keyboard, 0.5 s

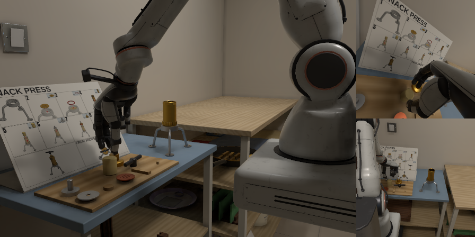R -199 225 869, 0 100 0, -53 0 85, 51, tips 21 30 176, 33 103 178, 9 103 178, -14 57 94, -30 56 85. Base. Camera 324, 0 17 99, 100 0 0

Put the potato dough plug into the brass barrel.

> a1 f13 w1 e1
